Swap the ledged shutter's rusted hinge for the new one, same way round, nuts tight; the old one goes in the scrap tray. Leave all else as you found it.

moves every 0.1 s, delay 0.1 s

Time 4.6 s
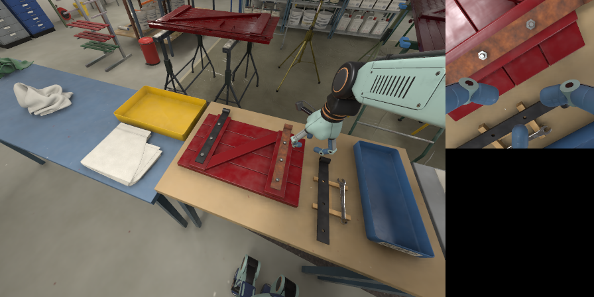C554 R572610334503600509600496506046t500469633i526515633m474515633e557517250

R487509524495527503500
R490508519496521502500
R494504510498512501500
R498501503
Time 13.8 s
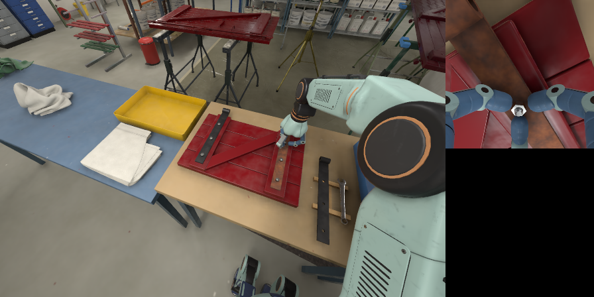C554 R566633353500600500515500401020t500483633i515509633m484509633e557537275

R500500500500499500500t500505500i496498500m505497500
R500500500500495500500
R500500500500483500500t500505500i496498500m505497500
R500500500500469500500t500499500i496497500m501500500
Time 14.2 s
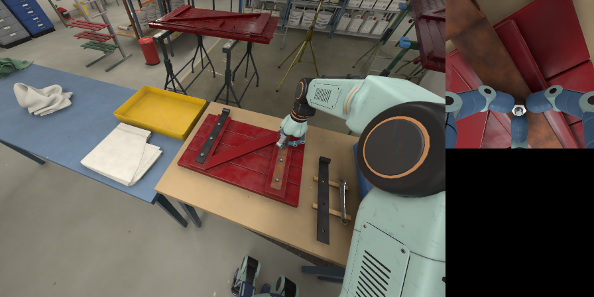C554 R566633353500600500518500402013t500486633i513508633m487507633e557537275

R500500500500456500500i496497500
R500500500500446501500t500501499i499500499m502499498
R500501500500441501500t500505498i496498497m506497496
R500501500501442501500t500508495i493496493m510494493
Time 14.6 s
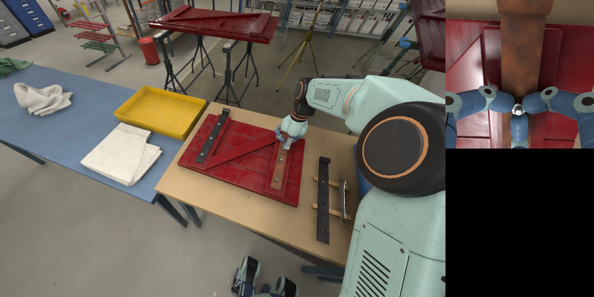C554 R566633353500600500573500432012t500485633i511506633m487507633e557537275

R500500500501442501500t500509494i490494492m512493492
R500500500500440501500
R500500500500440500500m510494493
R500500500500440501500m509493493
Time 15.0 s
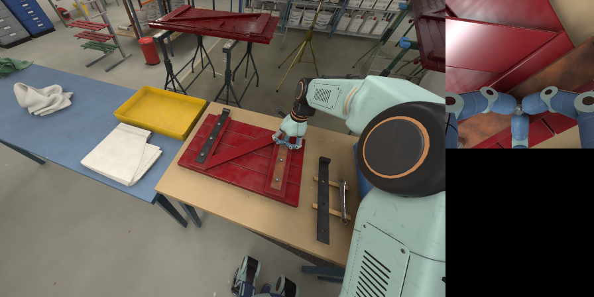C554 R566633353500600500599500514008t500487632i511505632m490506632e557537275

R500500500500441501500
R500500500500442501500
R500500499501441501500
R500500499501442501500
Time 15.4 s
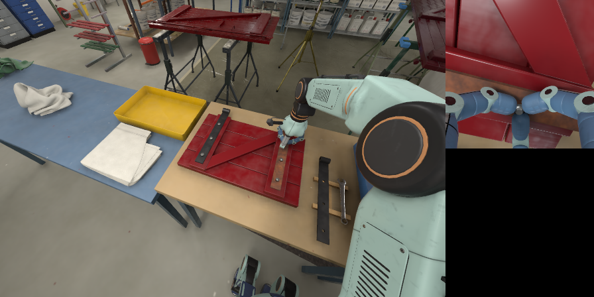C554 R566633353500600500541500591008t500488632i511505632m490507632e557537274

R500500499500441500500
R501500500500441500500
R501500500500441501500t500507496i489495492m508492494
R501500499500441501500
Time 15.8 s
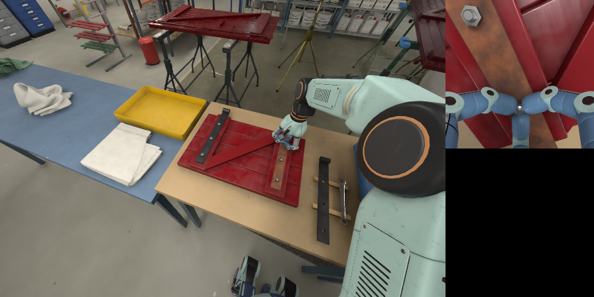C554 R566633353500600500453500588008t500488632i511505632m491507632e557537275

R501500499500442500500
R501500500500442500500
R501500500500441501500m508491493
R501500500501440501500
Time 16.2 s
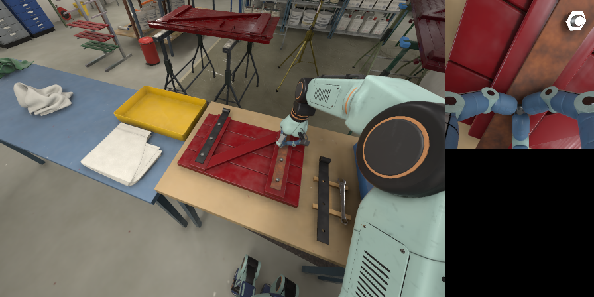C554 R566633353500600500405500531008t500488632i511506632m490507633e557537275

R501500500501441501500
R501500500500445500500
R501500500500465500500
hold
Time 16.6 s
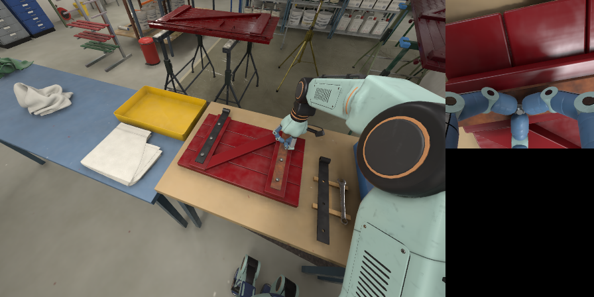C554 R566633353500600500416500446008t500488632i510506632m489506633e557537275

hold
R501500500500500500500
hold
hold
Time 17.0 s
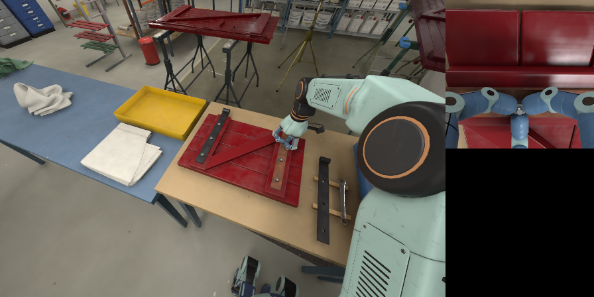C554 R566633353500600500422500437008t500488632i510506632m489506633e557537274

R501500500500502500500t500505497i491496494m506493495
R501500500500505500500t500502499i497499498m502498498
R501500500500517500500t500499500i501501500m499500500
R501500500500532499500t500497500i503502500m497502500
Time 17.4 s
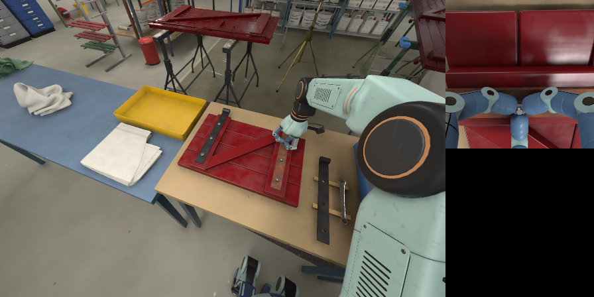C554 R566633353500600500419500442009t500488632i510506632m489506633e557537274

R500501500500546499500t500495500i504502500m496502500
R500501500500554500500
R500500500500558500500
R500500500499558500500
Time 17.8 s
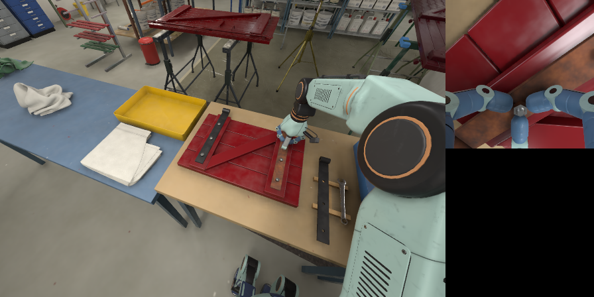C554 R566633353500600500401500511018t500483632i514508632m485509633e557537274

R500500500499559500500i501501500
R500500500499559499500
R500500500500559499500
R500500500500559499500
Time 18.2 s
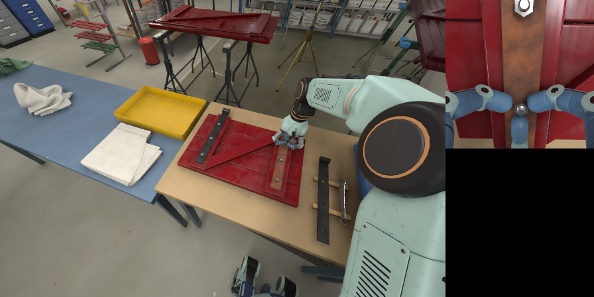C554 R566633353500600500446500584019t500483632i515509632m485509633e557537274

R500500500500558500500
R500500500500558500500
R500500500499559499500
R500500500499558499500
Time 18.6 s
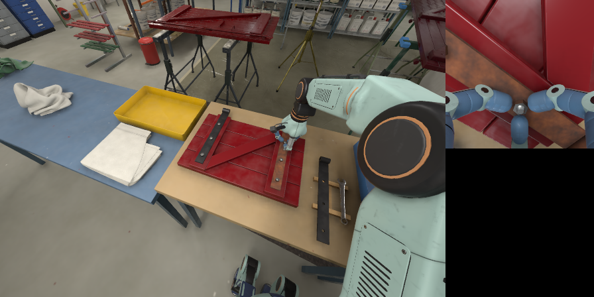C554 R566633353500600500543500590019t500483632i515509632m485509633e557537275

R500500500500558500500
R500500500500560499500
R500500500500559499500
R500500500500558499500
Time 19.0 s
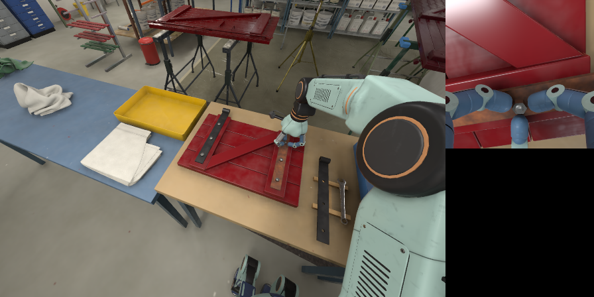C554 R566633353500600500594500534019t500483632i515509632m485509633e557537275

R500500500500559499500
R500500500500560500500
R500500500500558500500
R500500500500558499500
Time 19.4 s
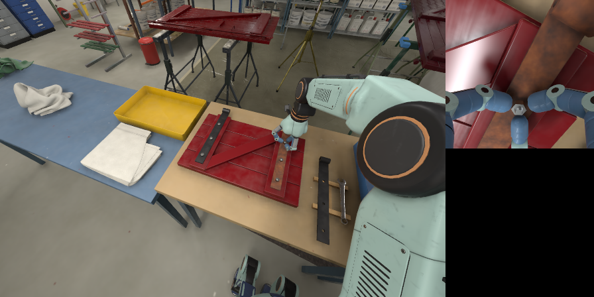C554 R566633353500600500585500447019t500483632i515509632m485509633e557537274

R500500500500558499500
R500500500500556499500
R500500500499535500500
hold
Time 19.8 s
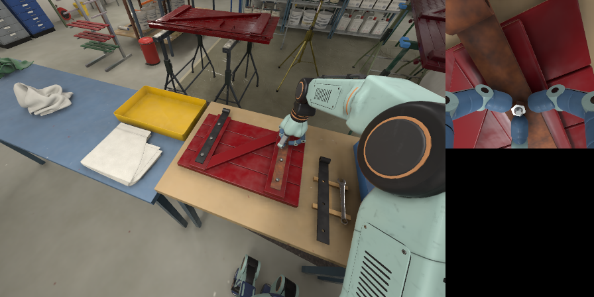C554 R566633353500600500519500402019t500483632i515509632m485509633e557537274

hold
hold
Rt500505500i496498500m505497499
R500500500500496500500
R500500500501483500500i496497500
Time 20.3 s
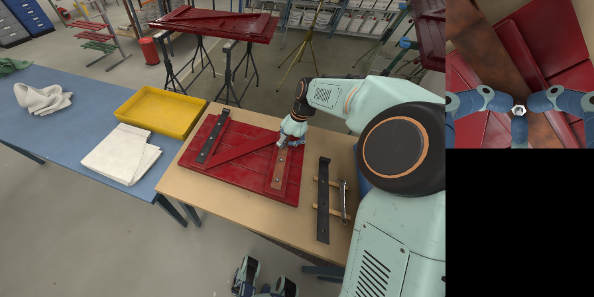C554 R566633353500600500517500402013t500486632i513508632m487507633e557537275

R500500500501468500500t500499500i496497500m500501500
R500500500500455500500i496497500
R500500500500446500500t500502499i498499498m503498498
R500500500500442501500t500506497i495497495m508495495
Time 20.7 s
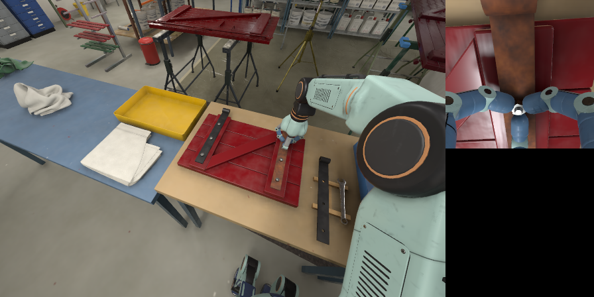C554 R566633353500600500565500424012t500485633i510506633m487508633e557537274

R500500500500441501500t500509495i492495492m511493492
R500500500500441501500i491494493
R500500499500442501500
R500500499501441501500t500508495
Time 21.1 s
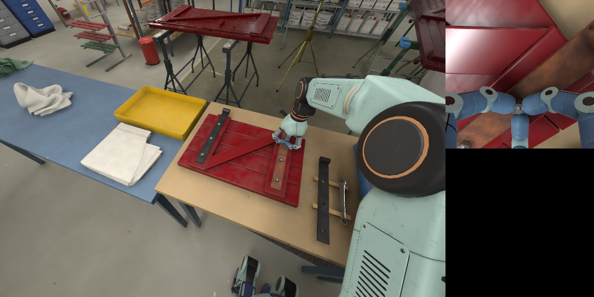C554 R566633353500600500599500514009t500487632i511506632m490507632e557537274

R500500499501440501500
R500500499500440500500m508493494
R500500499500441500500
R500500499500442501500
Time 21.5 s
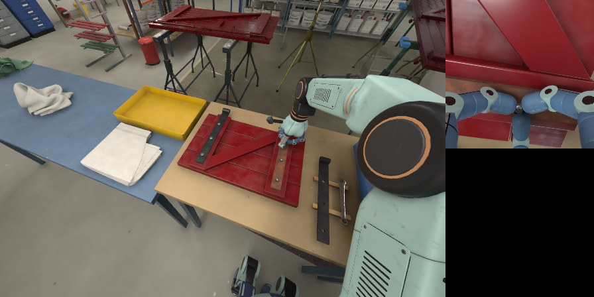C554 R566633353500600500560500580009t500487632i511505632m490507632e557537274

R501500499500441501500i489496492m507492494
R501500500500442501500
R501500500500442500500
R501500499500441500500
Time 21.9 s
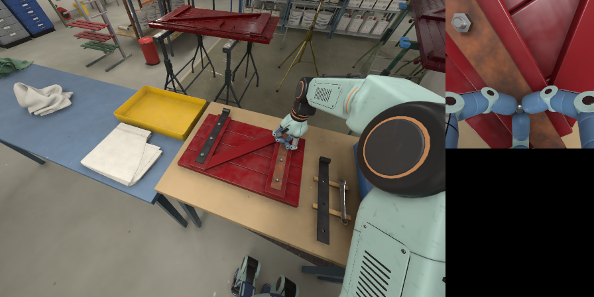C554 R566633353500600500464500593008t500488632i511505632m490507632e557537274

R501500499500441501500
R501500500500440501500
R501501500501441501500i489497492m507491494
R501501500501442501500
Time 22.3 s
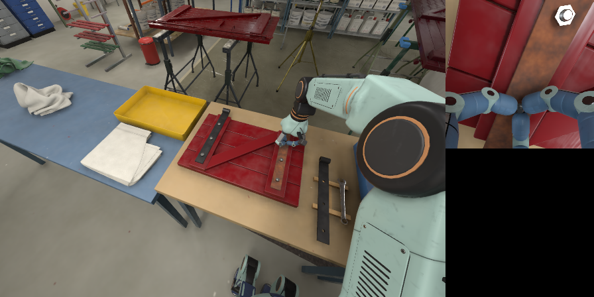C554 R566633353500600500404500529008t500488632i511505632m490507632e557537274

R501500500500441500500
R501501500500441500500
R501501500500446501500
R501501500500466500500
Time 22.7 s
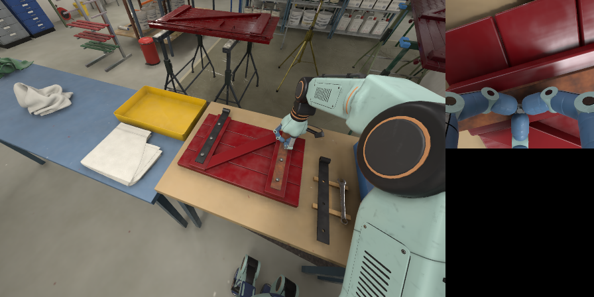C554 R566633353500600500411500454008t500488632i510506632m490506632e557537274

R501501500500488500500
hold
hold
R500500500500500500500
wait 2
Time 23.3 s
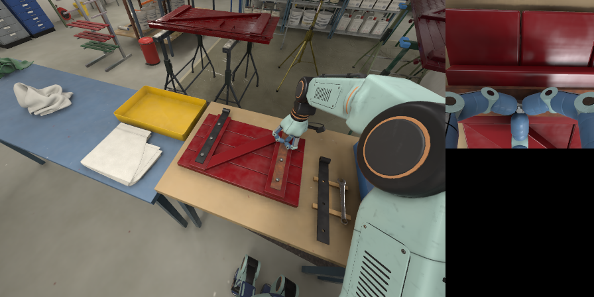C554 R566633353500600500423500437008t500488632i510506632m489506632e557537274

hold
R501501500500502500500t500506496i491497493m507493494
R501501500500506500500t500502499i496499498m503497498
R501501500500518499500t500499500i501500500m499500500
R501501500500531499500t500497500i503502500m497501500
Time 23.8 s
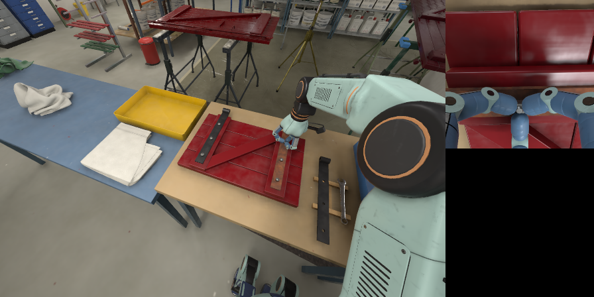C554 R566633353500600500418500443008t500488632i510506632m489506632e557537274

R501501500500545500500t500495500i504502500m496502500
R501501500500555500500
R500500500500559499500
R499500500499560499500i501501500
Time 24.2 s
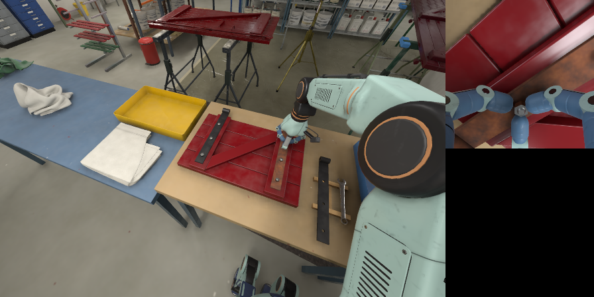C554 R566633353500600500401500510017t500483632i514508632m486508632e557537274

R499500500499558500500
R500500500500558500500t500499501i501501501
R500500500500559499500
R500500500500560499500m499500500
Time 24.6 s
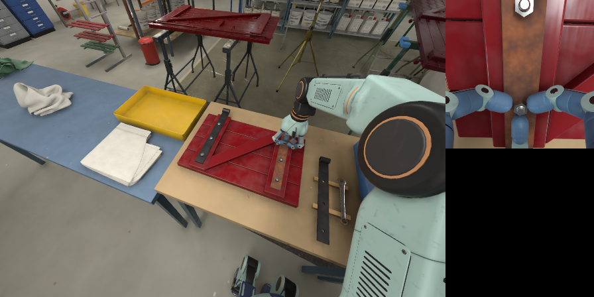C554 R566633353500600500446500584018t500483632i514509632m485509632e557537274

R500500500500559500500
R500500500500559500500i501500500
R500500500499558499500
R500500500499559499500
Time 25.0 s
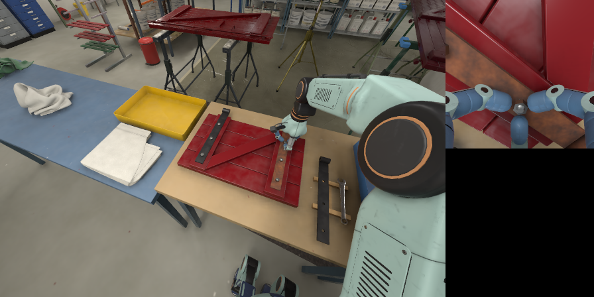C554 R566633353500600500543500590019t500482633i515509632m484509632e557537274

R500500500500558500500
R500500500500559500500
R500500500500558499500
R500500500500559499500
